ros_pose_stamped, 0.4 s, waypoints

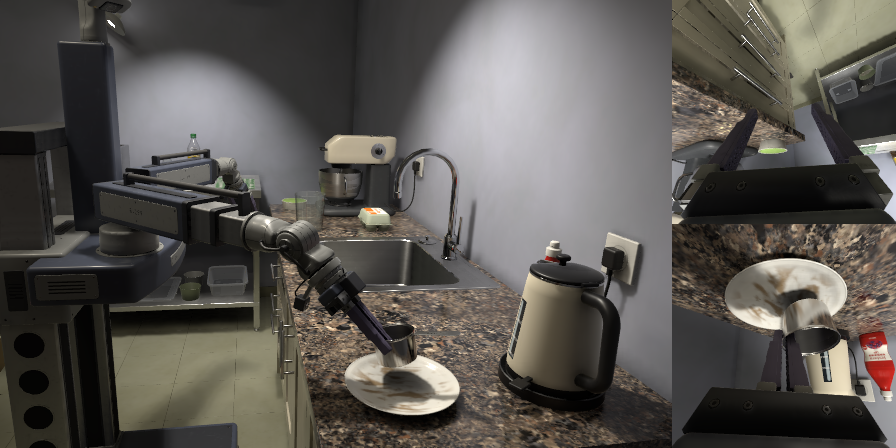R 560 -609 992, 61 -40 -68, 61 79 9, 5. L 314 648 960, 28 50 -82, -87 48 0, 80. Camera 328 -1356 1396, 18 96 -24, 98 -17 3
right_pose: {position: {x: 0.5600, y: -0.6086, z: 0.9924}, orientation: {x: 0.313, y: 0.862, z: -0.088, w: 0.388}}
right_gripper: {position: 0.0049}
left_pose: {position: {x: 0.3144, y: 0.6484, z: 0.9599}, orientation: {x: -0.484, y: 0.822, z: 0.153, w: 0.259}}
left_gripper: {position: 0.0800}

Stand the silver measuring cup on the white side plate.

right_pose: {position: {x: 0.5447, y: -0.6336, z: 0.9803}, orientation: {x: 0.337, y: 0.868, z: -0.088, w: 0.355}}
right_gripper: {position: 0.0002}
left_pose: {position: {x: 0.3141, y: 0.6484, z: 0.9606}, orientation: {x: -0.485, y: 0.822, z: 0.151, w: 0.259}}
